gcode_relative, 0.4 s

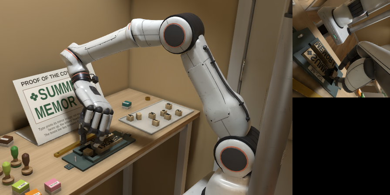R 491 179 57, -8 40 -91, -99 -13 3, 13, tips 21 42 176, 23 90 178, 8 62 106, -14 57 94, -30 56 85. Base. Camera -209 731 571, 60 -71 -37, -75 -66 5

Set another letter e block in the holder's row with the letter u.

G91 G1 X-0.4 Y0.0 Z-6.1
